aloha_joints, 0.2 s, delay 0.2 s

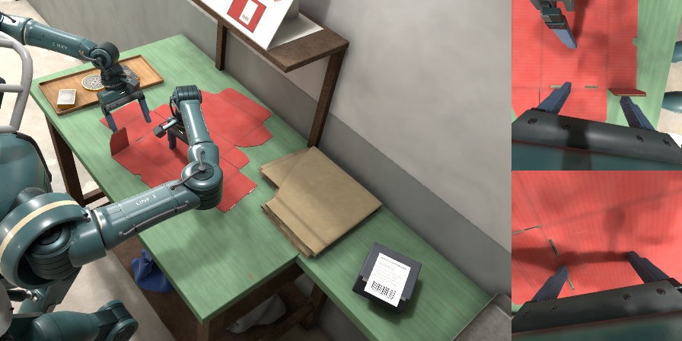R joints 92 18 -92 76 -88 88 -125, 526 -62 815, 1 0 -100, -5 100 0, 110. L joints 106 43 -107 103 -66 61 -46, 461 100 855, 2 -41 -91, -99 13 -8, 90. Torso joints 245. Base. Camera -112 -774 1780, 56 41 -72, 67 -73 11
[1.858, 0.747, -1.869, 1.792, -1.145, 1.072, -0.795, 0.82, 1.601, 0.317, -1.612, 1.332, -1.541, 1.544, -2.179, 1.00, 0.245, 0.000, 0.000, 0.000]

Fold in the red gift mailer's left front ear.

[1.860, 0.636, -1.938, 1.824, -1.261, 0.913, -0.482, 0.82, 1.586, 0.315, -1.619, 1.329, -1.544, 1.529, -2.171, 1.00, 0.244, 0.000, 0.000, 0.000]
